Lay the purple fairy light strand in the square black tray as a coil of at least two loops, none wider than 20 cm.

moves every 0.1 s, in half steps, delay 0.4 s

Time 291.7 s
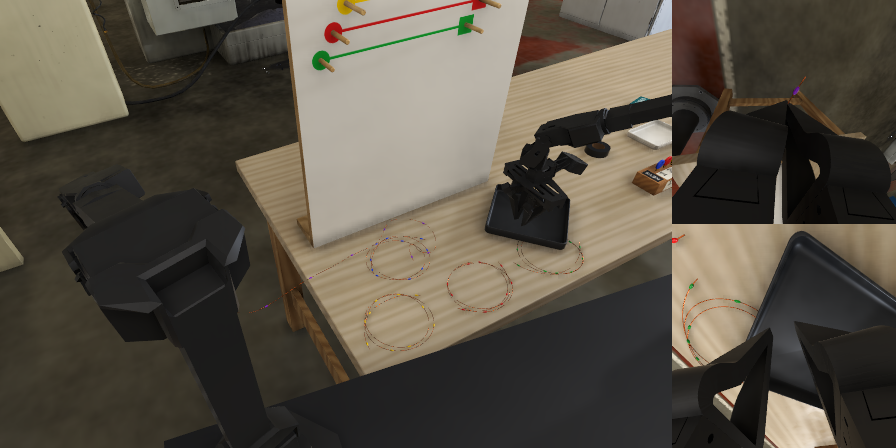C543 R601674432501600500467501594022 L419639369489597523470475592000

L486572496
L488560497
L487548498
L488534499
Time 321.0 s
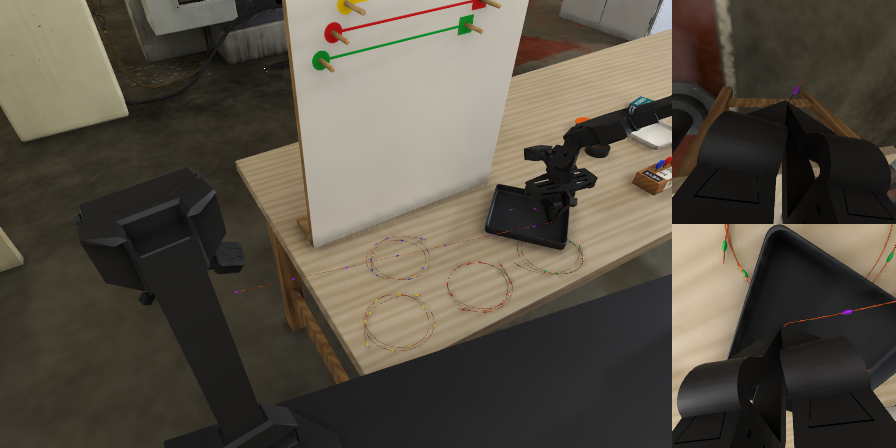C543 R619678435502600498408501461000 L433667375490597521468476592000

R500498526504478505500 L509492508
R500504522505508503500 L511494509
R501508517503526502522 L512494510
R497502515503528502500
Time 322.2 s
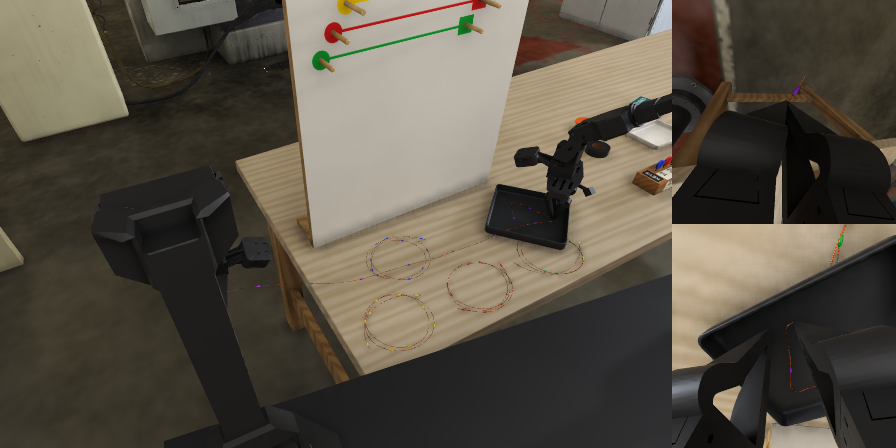C543 R623680442501600499444500417022 L442667378489597522469475592000

R446454491508628506500
R428468479508634506500
R419480470507636504500
R421494464504636505500
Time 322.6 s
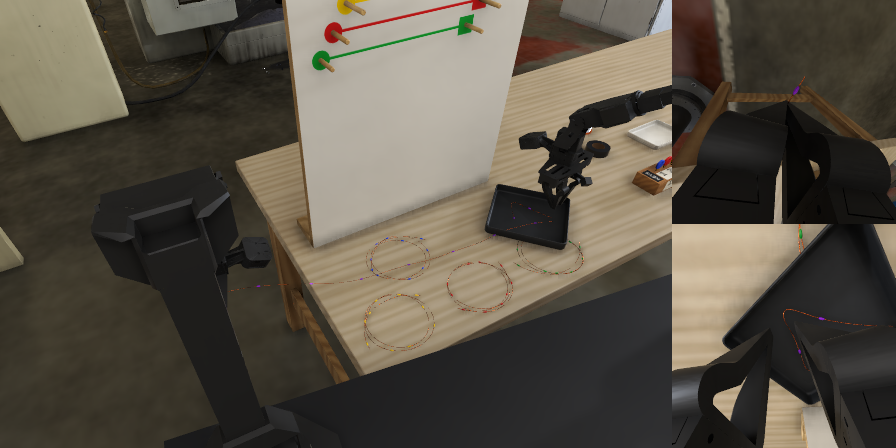C543 R622672443503600498416501445022 L442667378489597522469475592000

R429506463502636504500
R439510469502630504500
R447512475502622504500
R461510484502598504500
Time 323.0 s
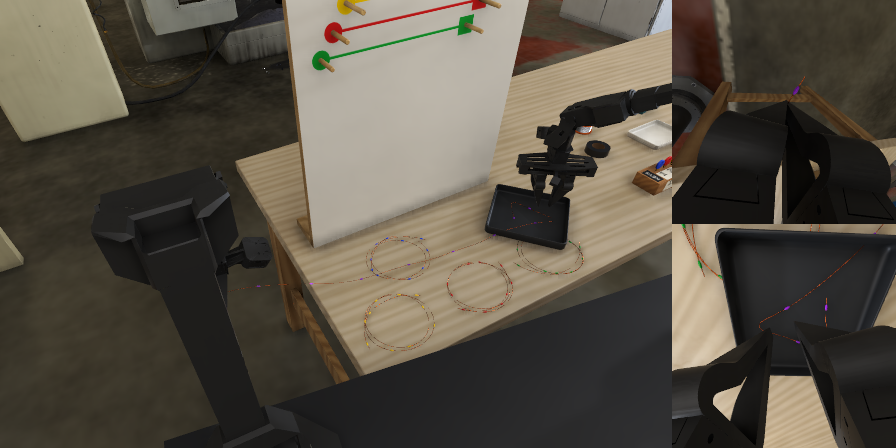C543 R613669439501600500403501522022 L442667378489597522469475592000

R472506491502570504500
R482498498502540504500
hold
R488490504
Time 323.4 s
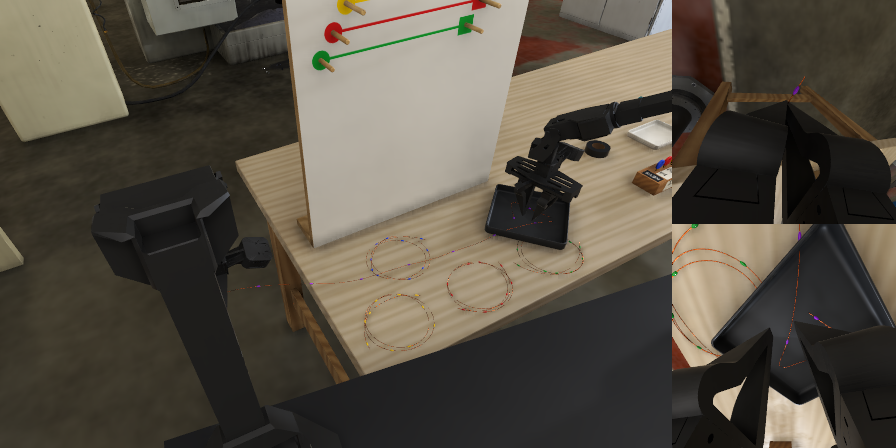C543 R605673433501600499445501584022 L442667378489597522469475592000

hold
R486490503
R477486502
R463484497502500504496
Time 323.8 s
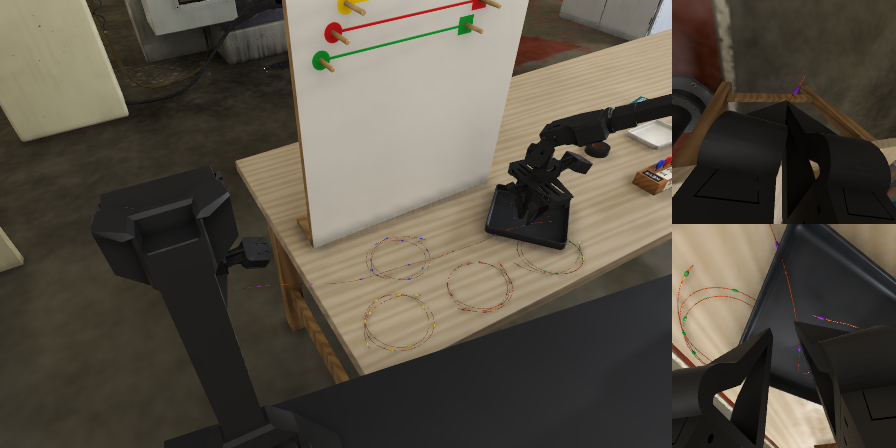C543 R603674432501600499467501594022 L442667378489597522469475592000

R442478490
R423476483
R409478478
R403486477
R409496478
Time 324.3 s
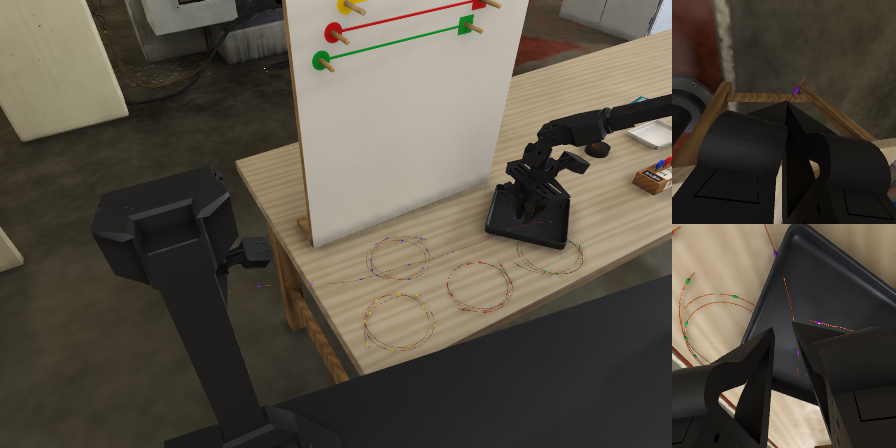C543 R601674432501600500467501594018 L442667378489597522469475592000

R421506481
R446510488
R467510495
R482502502
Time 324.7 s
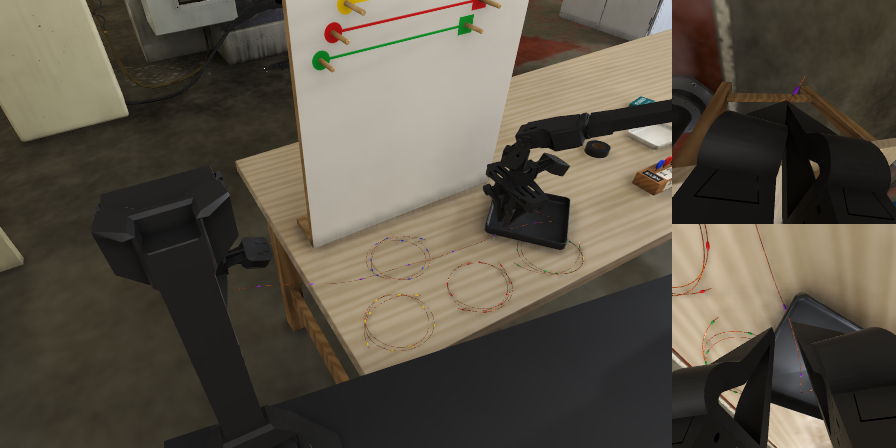C543 R588673429501600500467501594018 L442667378489597522469475592000

hold
hold
hold
R488500504502494504500
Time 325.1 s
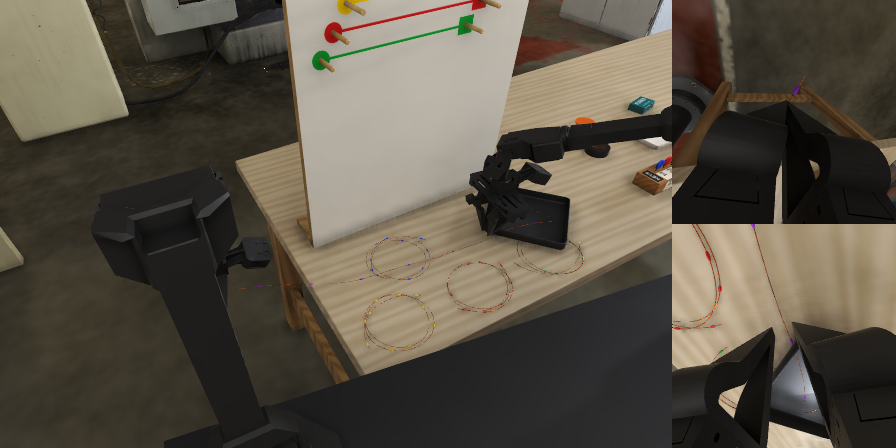C543 R581677427501600499467501594018 L442667378489597522469475592000

R489514502502490504500
R489522502
R490520501502494504495
R491514499502496504500
R492510497
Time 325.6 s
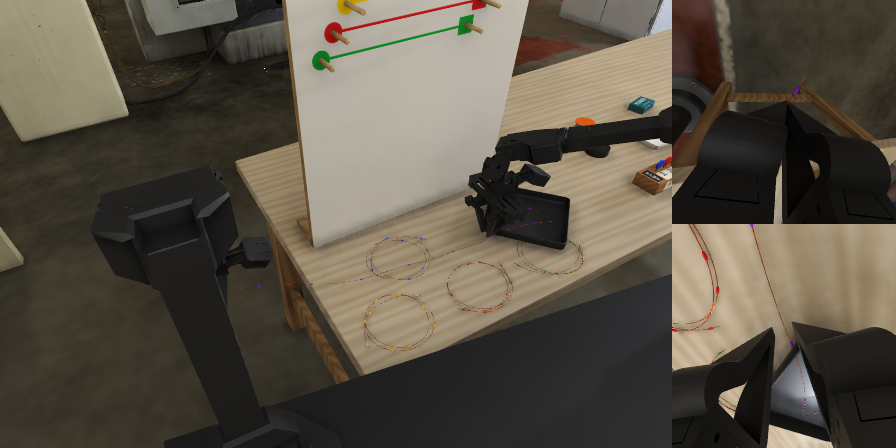C543 R581678427502600499466501594018 L442667378489597522469475592000

R492506497
R492506497501498503488
hold
R495504489
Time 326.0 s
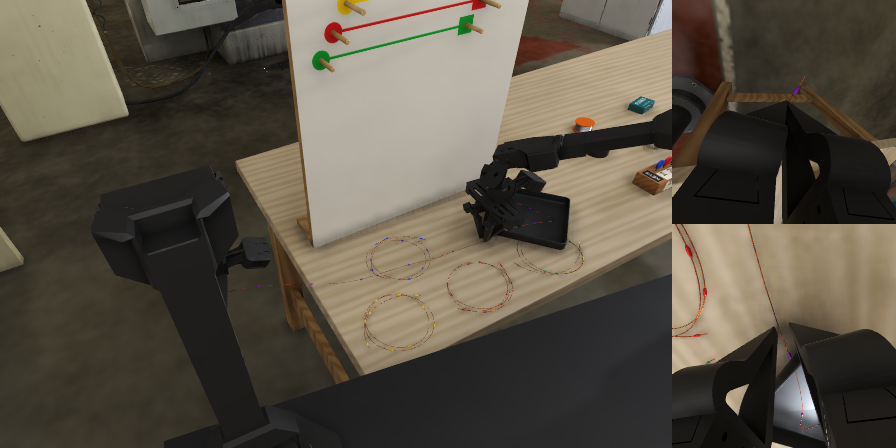C543 R581682427501600500463501593013 L442667378489597522469475592000

R495488489
R495470489
R495458489
R493446493
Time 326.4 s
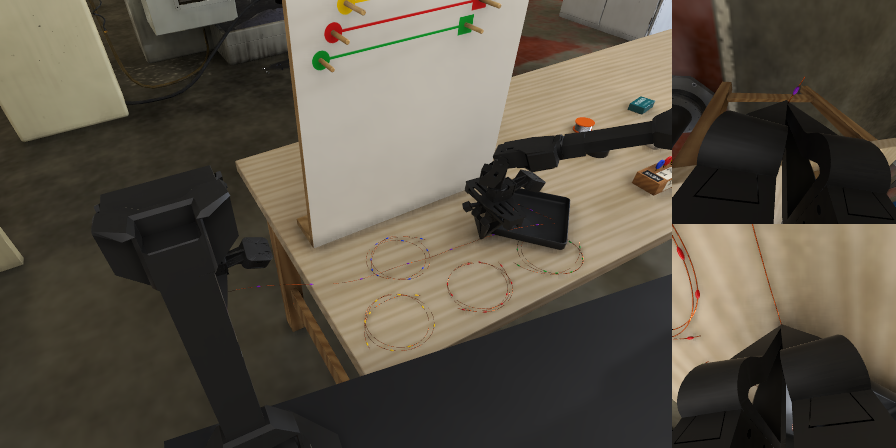C543 R580682428499600501463499593000 L442667378489597522469475592000

R490434501
R488424504
R486420507
R486426507
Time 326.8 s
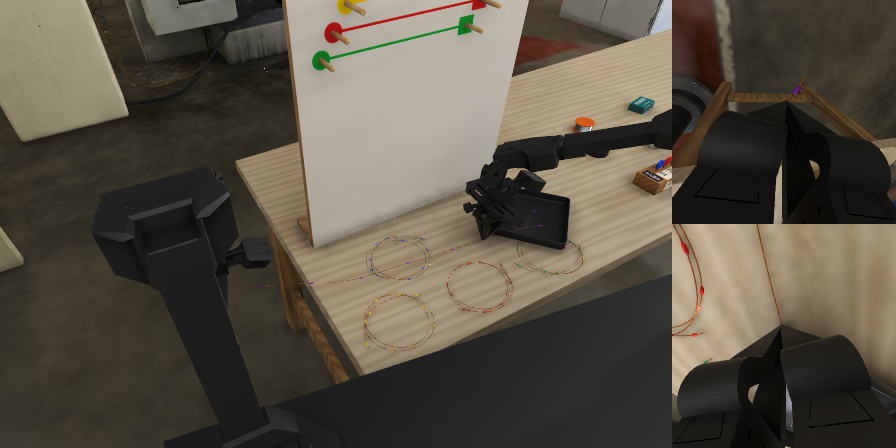C543 R581682427502600499462501593000 L442667378489597522469475592000

R488438507
R486444507
R486450507
hold
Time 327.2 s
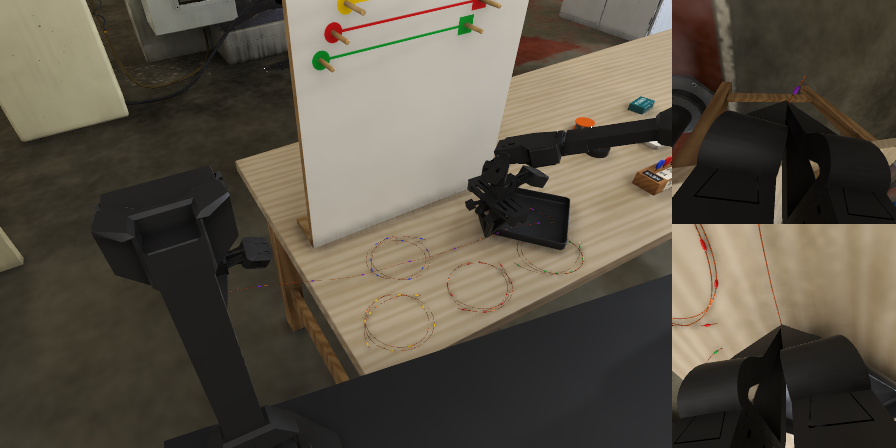C543 R582679426503600499462503593000 L442667378489597522469475592000

hold
R487470506
R489484505
R489490505
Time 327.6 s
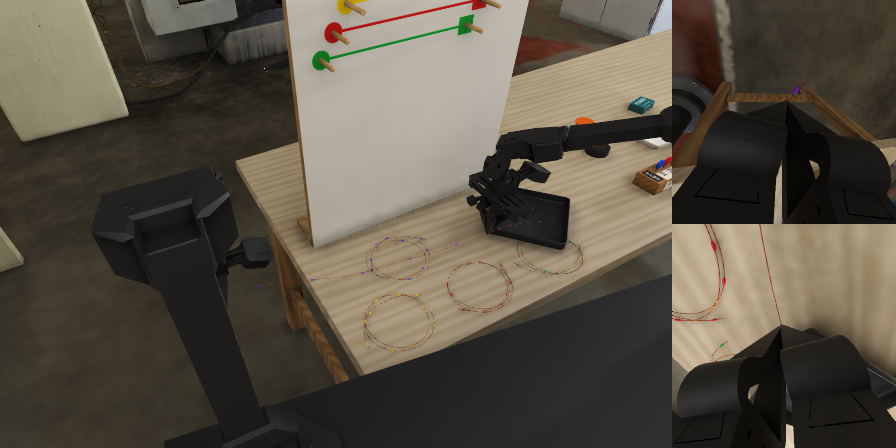C543 R582676426504600498462503592000 L442667378489597522469475592000

R489490505
R489488505
R491490503503500507522
hold
R494490501502500504500
hold
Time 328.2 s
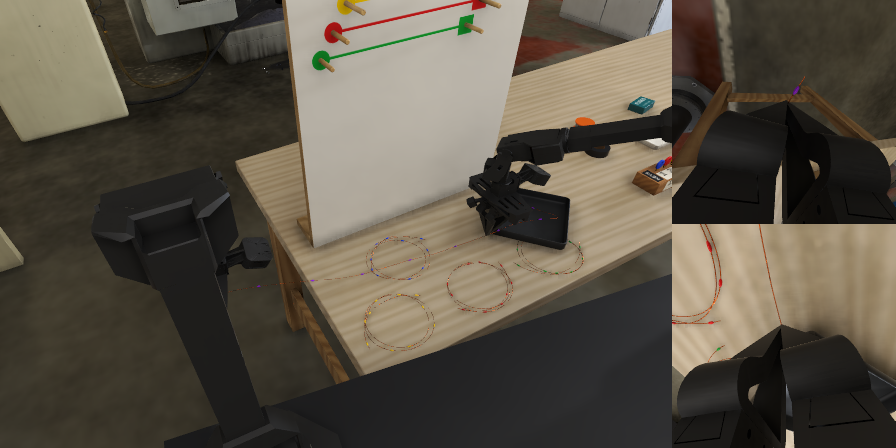C543 R582678426502600499462501592000 L442668378489597522469475592000

R494482501
R494470501
R501454503
R518440509502502504500
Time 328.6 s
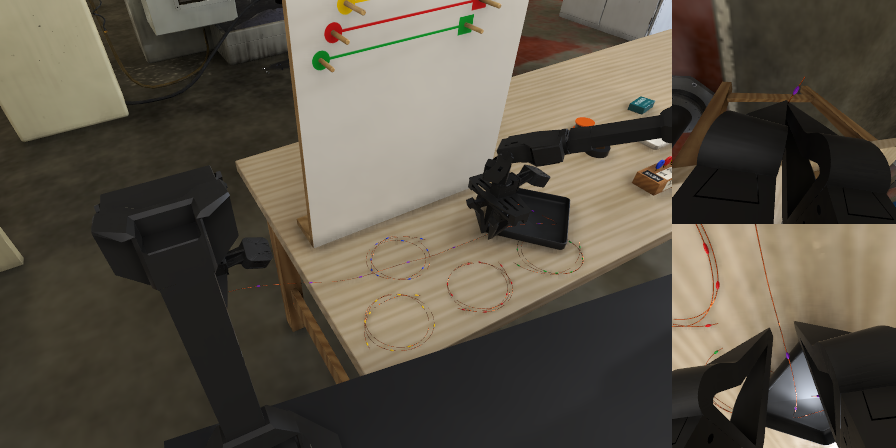C543 R582678426501600500462501592022 L442668378489597522469475592000

R538426518501504506500
R559430530503506507500
R573446539504510508500
R573468539
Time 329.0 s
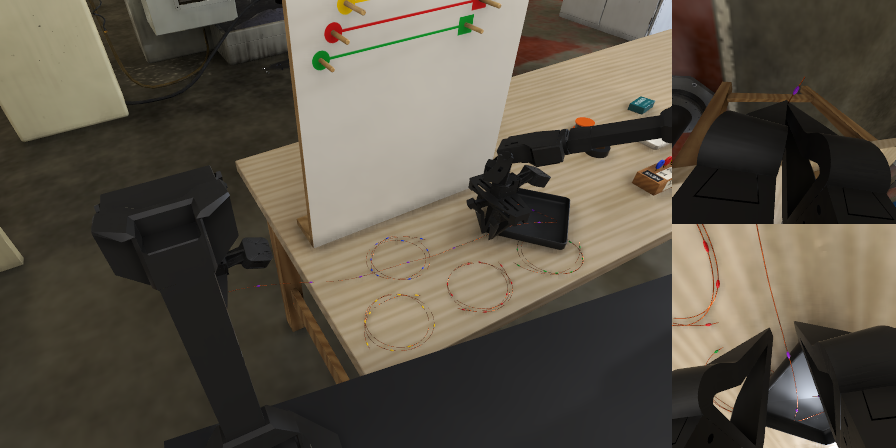C543 R582679426502600499462501592022 L442668378489597522469475592000

R564482533504506508500
R546488525
R527486520
R510480514
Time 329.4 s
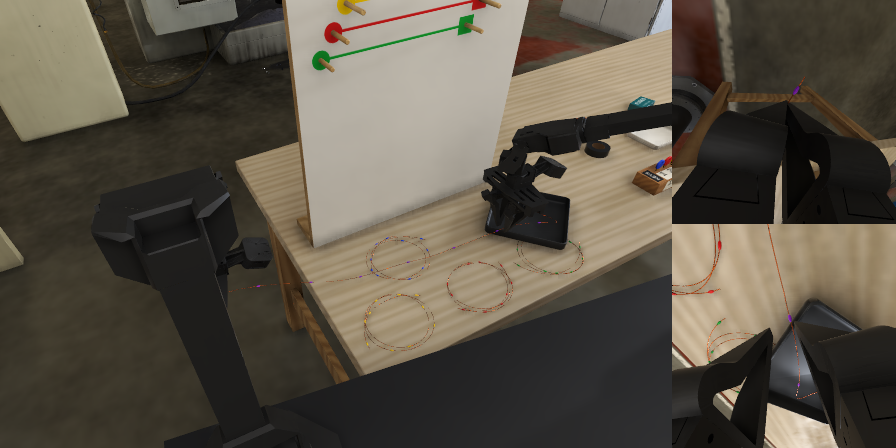C543 R591674428503600498464503593022 L442668378489597522469475592000

hold
hold
hold
R488480514504502508500
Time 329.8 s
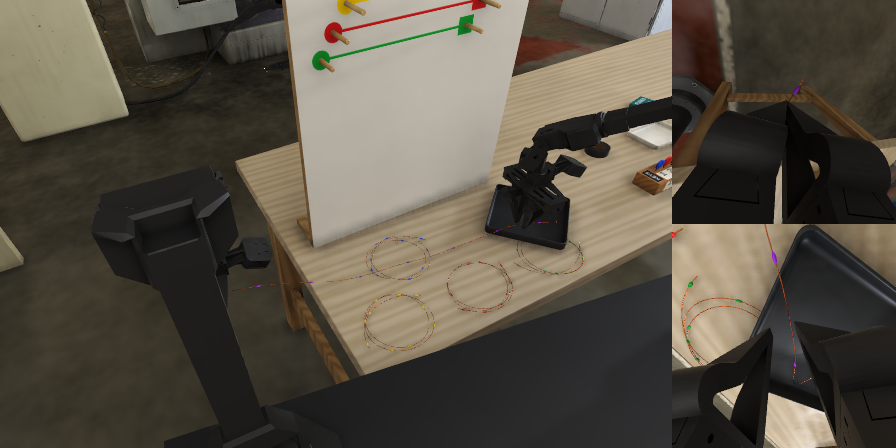C543 R602676431503600498466502594022 L442668378489597522469475592000

R487494520504504508500
R487508520
R489518517504504505491
R491516511
hold
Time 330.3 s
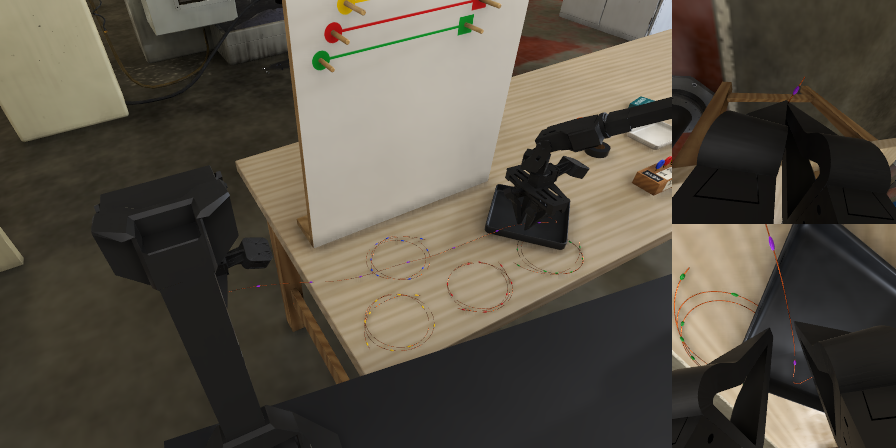C543 R603677431503600499466502594022 L442668378489597522469475592000

hold
R493492507502500504487
hold
R493486507 L498488506
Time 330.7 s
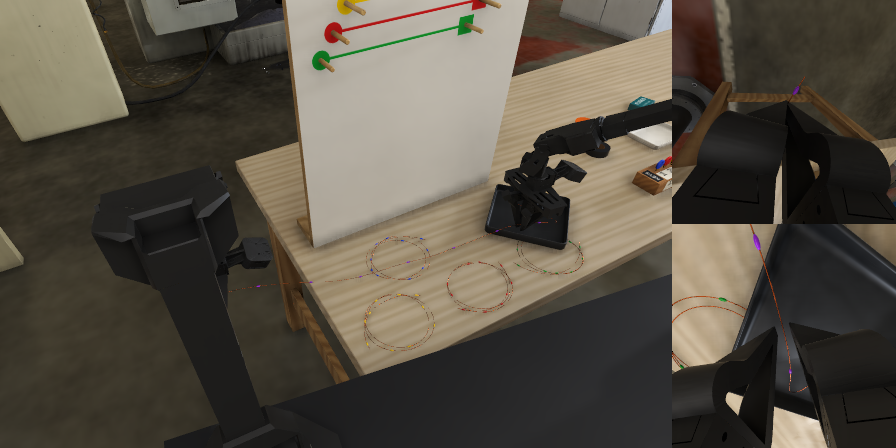C543 R602681433501600499468501595013 L442668378489597522469475592000

R497462508502494504500 L501476506
R503436507502480504500 L504464505
R513428506502442504500 L508462506
R520430506503404507500 L514464512
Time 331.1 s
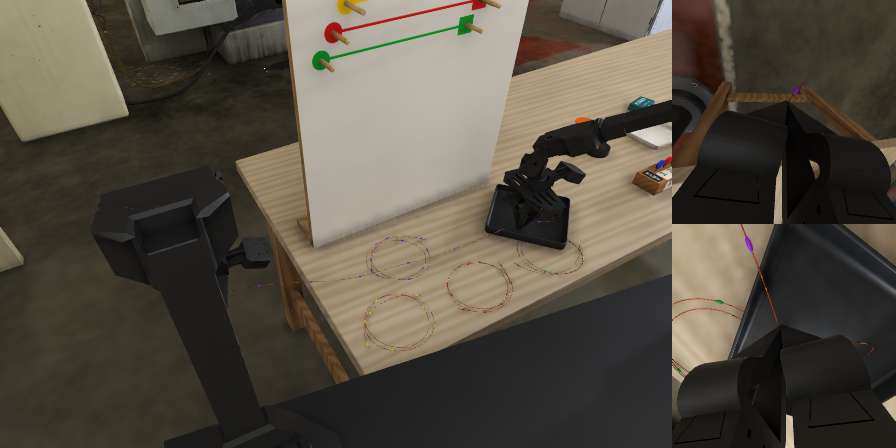C543 R602681433501600500468501595000 L442668378489597522469475592000

R536448504503376507500 L526474519
R549462506501366506500 L538480525
R556466513503364507500 L554480531
R558468521503364507500 L562480534
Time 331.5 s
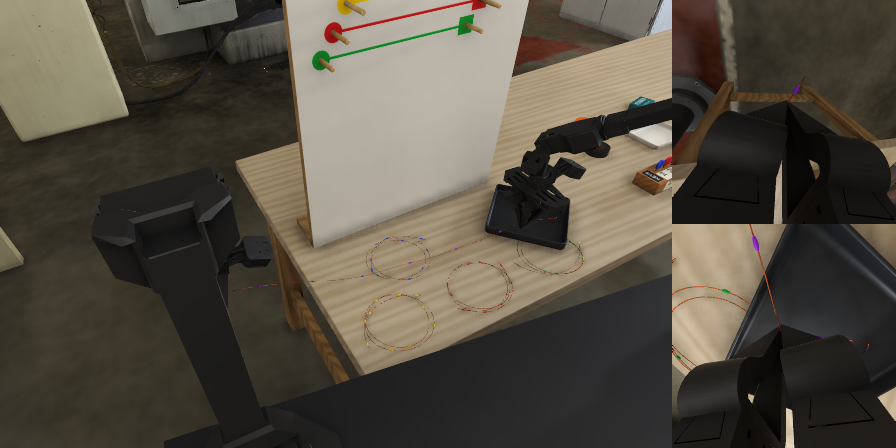C543 R603678433502600499457502590000 L443666377489597521469476592000

R553470535503364507500 L563480535
R547472545503364507500 L561482535
R538474551503364507500 L553484535
R529476555503368507500 L547488531
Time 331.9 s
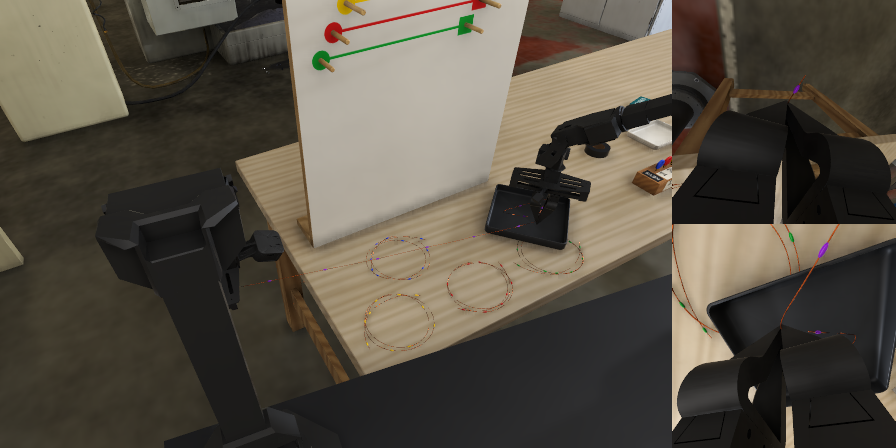C543 R611675432502600498406503535000 L449665379489597521468476592000

R519478551503384507500 L534492525
R512482544506406506500 L524496521
R502488533504442505500 L518498517
R501498524 L514500514
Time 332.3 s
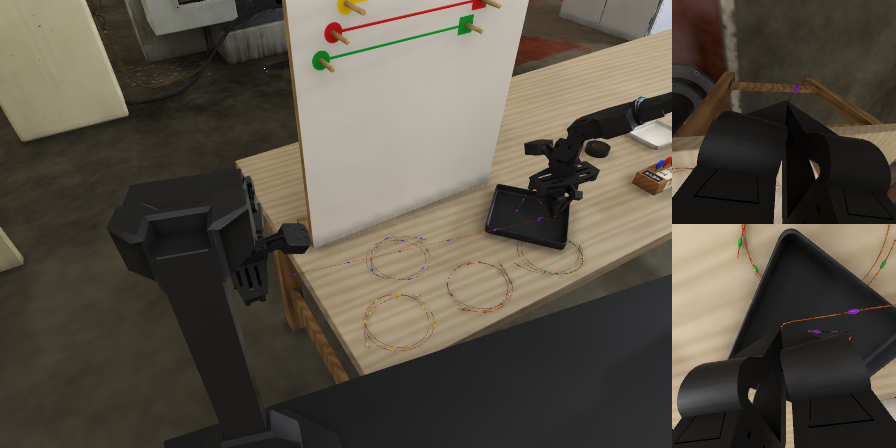C543 R619674436502600498411501455000 L460664383489597522469476592000

R500506522505502503500 L516502515
R501514517505520503500 L517504518
R498516513503524502500 L512504518
R499518509502520501500 L508504517
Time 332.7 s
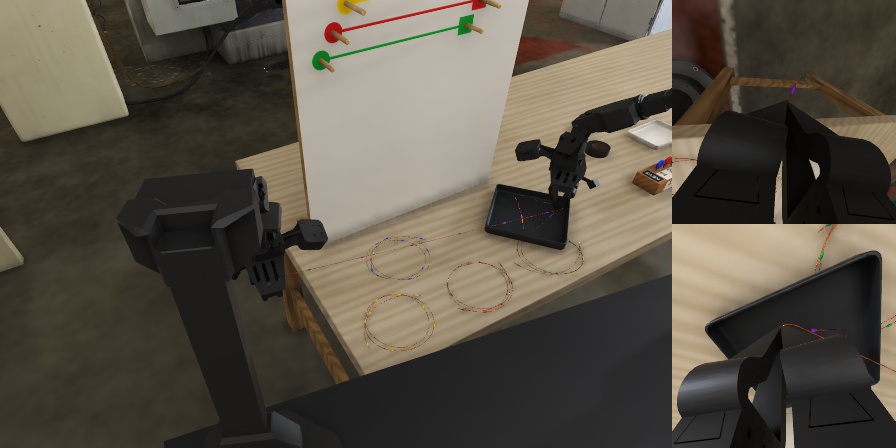C543 R622674441501600499452499412000 L465665385489597522469475592000

R498516506502512501500 L503502517
R498512506 L500500514
hold
hold
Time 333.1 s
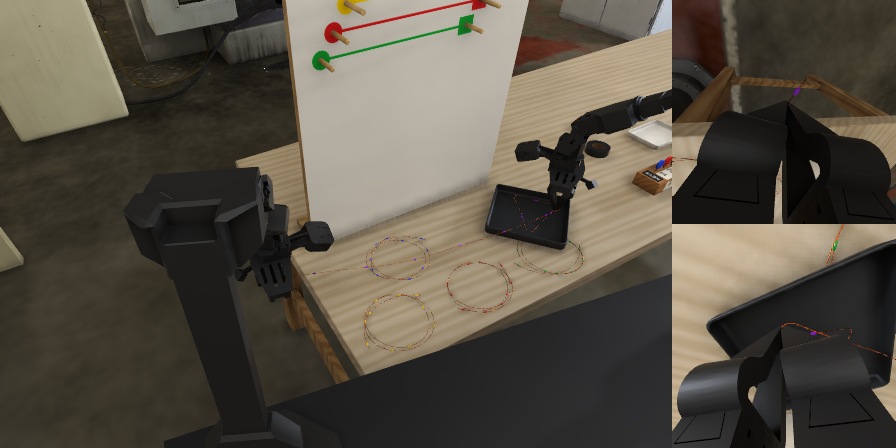C543 R622676443500600500448500415000 L468667385489597522469476592000

hold
hold
R498502503
R498504503502502501522
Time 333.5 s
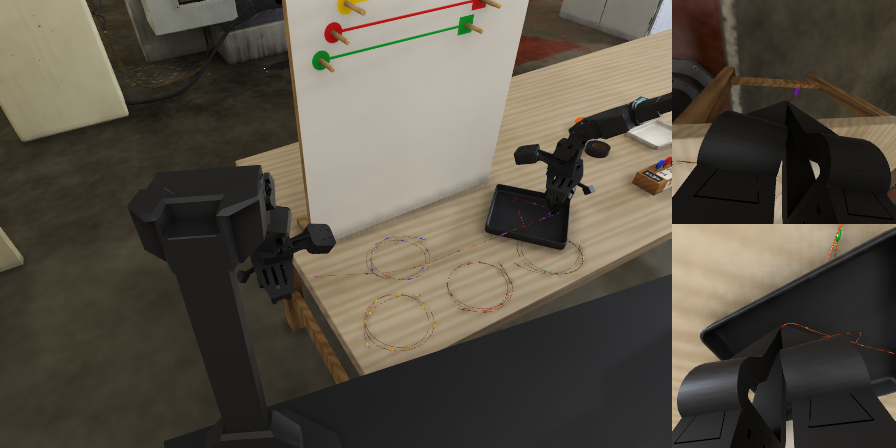C543 R622679443500600500444500417000 L468668386488597522469476592000

R498504503
hold
hold
R498490503502502501500
R493454507501516503500
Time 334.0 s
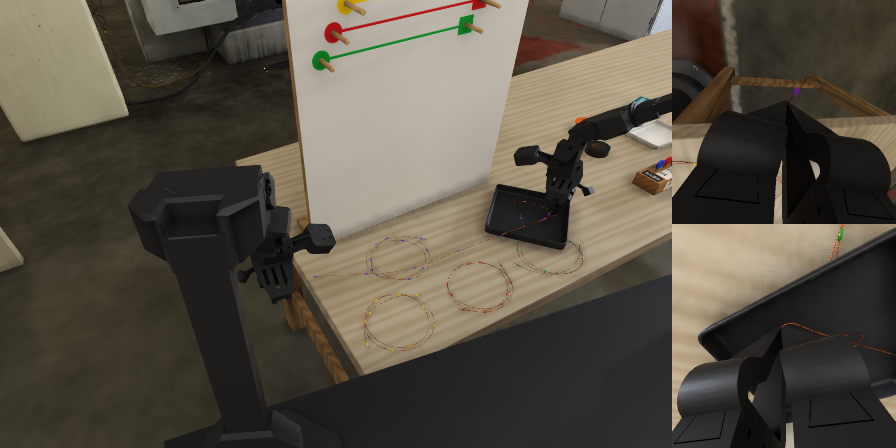C543 R622680443500600500443500418009 L468668386488597522469476592000

R489416509501534503500
R482400512502564504500
R472404513506590506500
R462432503507614504500
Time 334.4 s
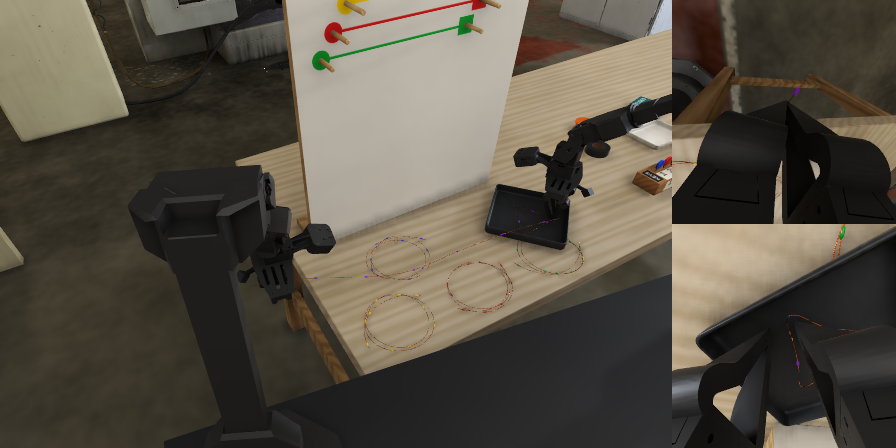C543 R622681443500600500443500418022 L468668386488597522469475592000

R447454489507626504500
R428466479507634504500
R416478471507634504500
R417496467505636503500
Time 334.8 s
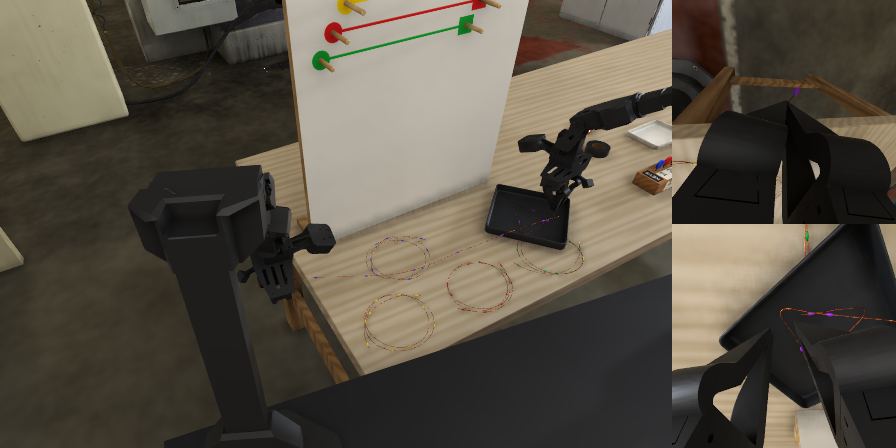C543 R622673443502600498421500439022 L468668386488597522469475592000

R424510466503634502500
R436514470503630502500
R450514474502620504500
R465510484502596504500
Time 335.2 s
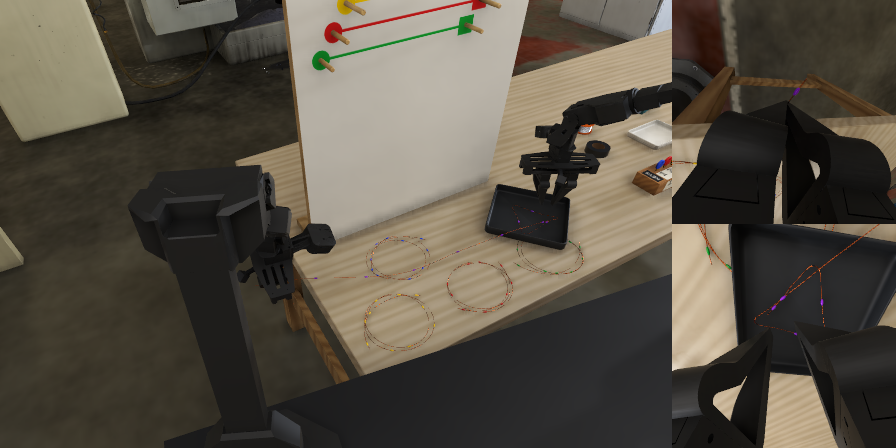C543 R614669440501600499401501513022 L468668386488597522469475592000

R475506491502570504500
R481500500502540504500
R484494502
hold
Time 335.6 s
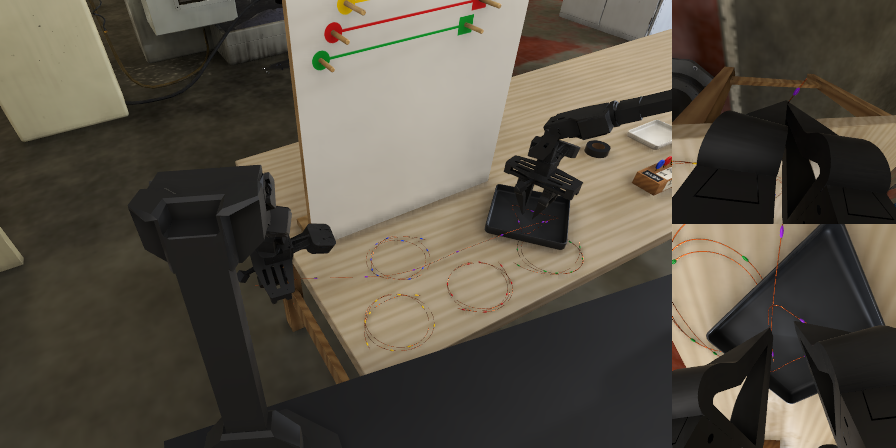C543 R605672434501600499439501579022 L468668386488597522469475592000

hold
R488500497502502504500
R491514492
R492524490
